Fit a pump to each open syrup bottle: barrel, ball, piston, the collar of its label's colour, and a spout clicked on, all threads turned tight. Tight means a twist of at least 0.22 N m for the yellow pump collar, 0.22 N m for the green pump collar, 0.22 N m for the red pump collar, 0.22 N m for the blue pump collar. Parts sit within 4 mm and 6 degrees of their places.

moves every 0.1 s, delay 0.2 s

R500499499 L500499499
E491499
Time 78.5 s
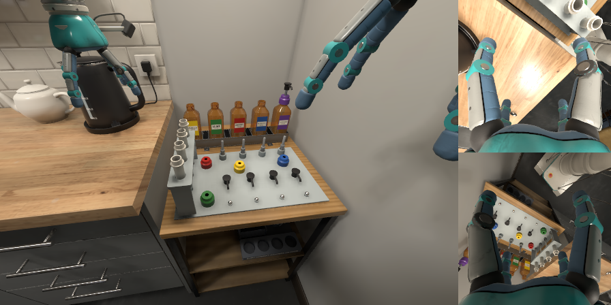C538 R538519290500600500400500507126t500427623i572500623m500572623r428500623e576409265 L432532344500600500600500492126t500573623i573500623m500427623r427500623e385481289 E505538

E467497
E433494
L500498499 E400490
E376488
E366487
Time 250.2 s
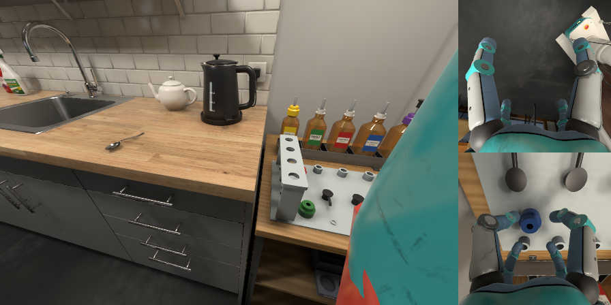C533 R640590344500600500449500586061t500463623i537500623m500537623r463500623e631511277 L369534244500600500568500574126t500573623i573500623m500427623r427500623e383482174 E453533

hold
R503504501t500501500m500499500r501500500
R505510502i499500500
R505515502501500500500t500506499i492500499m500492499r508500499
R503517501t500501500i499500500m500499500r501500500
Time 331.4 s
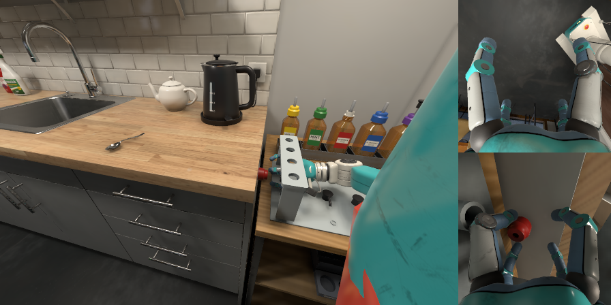C533 R540593359406520527505429571068t500459623i540500623m500541623r460500623e591549282 L369535244500600500568500574126t500573623i573500623m500427623r427500623e383482173 E453533

R499504511497498495500
R497505508497499494500t500501500m500499500
R495504505499500495500i499500500r501500500
R493502503499500497500t500505499i493500499m500492499r507500499
R493501502499500498500t500501500i499500500m500499500r501500500
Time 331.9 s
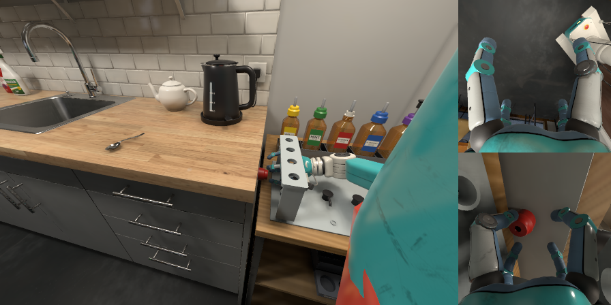C533 R539595365406526523499432573066t500460623i539500623m500540623r461500623e591547289 L369535244500600500568500574126t500573623i573500623m500427623r427500623e383482173 E453533

R494500502
R494500501
hold
hold
Rt500504500i496500500m500495500r504500500
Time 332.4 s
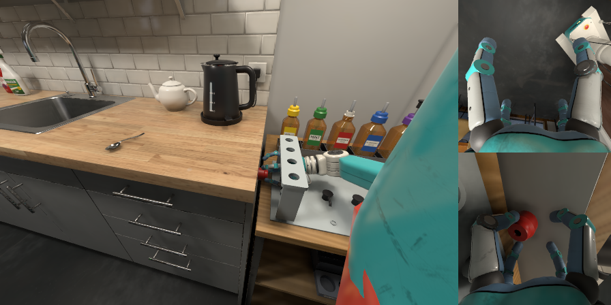C533 R536597366407530523497433574062t500462623i538500623m500538623r463500623e590548290 L369535244500600500568500574126t500573623i573500623m500427623r427500623e383482173 E453533

Rt500505500i495500500r505500500
Rt500505500m500495500r505500500
Rt500505500i495500500m500494500r505500500
Rt500505500i495500500m500495500r505500500
Rt500502499i497500499m500496499r503500499
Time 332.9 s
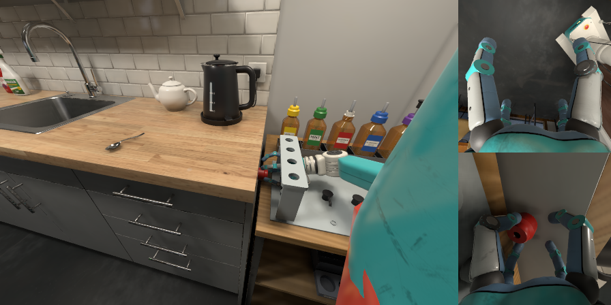C533 R535597366407530523497433574055t500466623i534500623m500534623r466500623e590548290 L369535244500600500568500574126t500573623i573500623m500427623r427500623e383482173 E453533

Rt500507498i491500498m500490497r511500497
Rt500512495i485500494m500484493r519500493
Rt500514495i483500493m500483493r521500492
R502497499t500515496i486500495m500487495r523500492
R503495499t500513496i493500498
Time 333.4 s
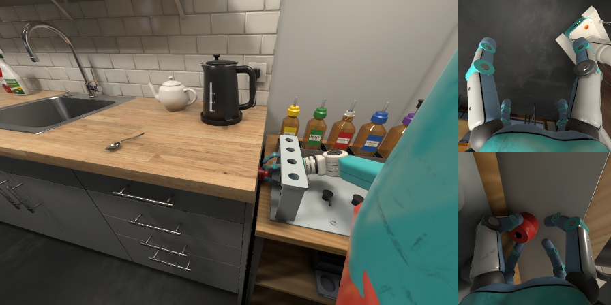C533 R535597366407530523497433574040t500469623i525500621m500523621r468500623e590548290 L369535244500600500568500574126t500573623i573500623m500427623r427500623e383482173 E453533

R504494499501500502500m500498500
R505493498502500505500t500508497i503500502m500503502r517501494
R506493498502500506500t500505499i508500504m500508504r513501496
R506493499501500506500t500503499i510500504m500510504r510501497
R504495499t500502499i510500503m500510503r508501498
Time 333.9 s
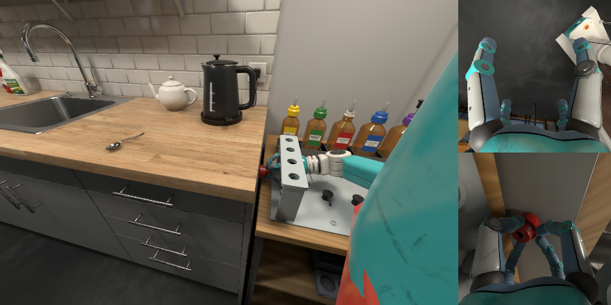C533 R537595366407527524499432573026t500472622i512500617m500511617r469500623e591547289 L369535244500600500568500574126t500573623i573500623m500427623r427500623e383482173 E453533

Rt500502499i508500502m500508502r506501498
Rt500503499i504500501m500504501r507501498
Rt500508498i497500499m500497499r512501497
R501499500501500501500t500513496i489500496m500489496r518501494
R506497498501500503500t500514496i487500495m500487495r521501493
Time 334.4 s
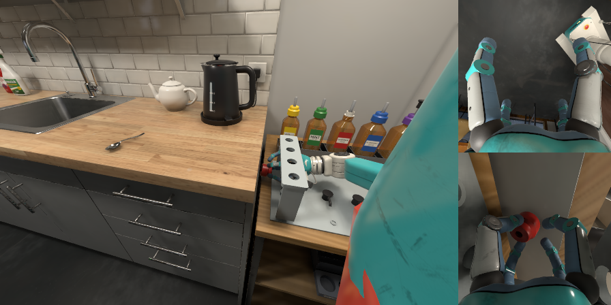C533 R539593365405521524503431573040t500469623i524500621m500523621r469500623e590548289 L369535244500600500568500574126t500573623i573500623m500427623r427500623e383482173 E453533

R512495497501500506500i491500496m500491496r520501492
R520495495501500506500t500509497i499500500m500499500r516501494
R526496494501500504500t500505498i507500503m500506503r512501496
R530497492501500502500t500503499i510500504m500510504r509502497
R532497492t500502499i510500504m500510504r507502498
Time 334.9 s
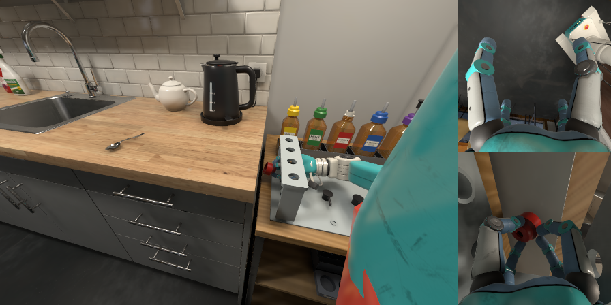C533 R544592364404515524508431572027t500472623i513500617m500512617r470500623e591547289 L369535244500600500568500574126t500573623i573500623m500427623r427500623e383482173 E453533

R533497492499500497500i508500503m500508503r505502499
R535495492498500494500t500504499i503500501m500503501r507502498
R534494492497500490500t500508498i496500499m500496499r511502497e528486489
R532492493497500486500t500512496i489500496m500489496r517502494
R526493495496499483500t500513496i488500495m500489495r519501493
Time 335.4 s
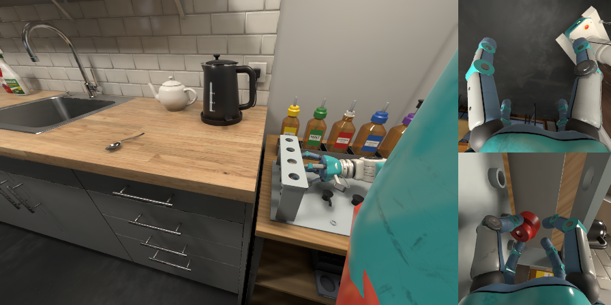C533 R561590360405518524506431572040t500469623i524500622m500523622r470500623e599544286 L369535244500600500568500574126t500573623i573500623m500427623r427500623e383482173 E453533

R521494496495500483500t500510496i494500497m500494497r516502494
R516495497495500482500t500507498i503500501m500503501r512502496
R513497498496500482500t500504499i508500503m500508503r509502497
R511497499496500482500t500503500i510500504m500509504r507502498
R510497499495500482500t500502500i508500503m500508503r505502499
